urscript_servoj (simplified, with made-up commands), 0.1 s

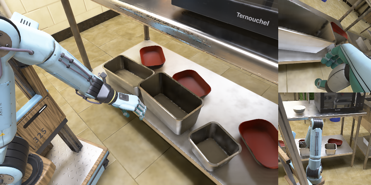R joints -39 18 33 140 71 -37 -42, 550 335 180, 10 3 -99, 87 48 10, 39, tips 15 20 124, 21 74 125, 4 74 125, -12 75 122, -27 77 109. Torso joints 145. Camera 871 -132 866, -36 61 -71, 90 42 -10
servoj([-0.6752, 0.3216, 0.5738, 2.4443, 1.2470, -0.6531, -0.7287])
rq_move(150)
set_thumb([0.015, 0.020, 0.124])
set_index([0.021, 0.074, 0.125])
set_middle([0.004, 0.074, 0.125])
set_ring([-0.012, 0.075, 0.122])
set_little([-0.027, 0.077, 0.109])
set_torso([0.145])

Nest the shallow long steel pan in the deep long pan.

servoj([-0.7648, 0.3791, 0.6189, 2.4001, 1.2097, -0.7014, -0.7350])
rq_move(149)
set_thumb([0.015, 0.019, 0.125])
set_ring([-0.012, 0.074, 0.122])
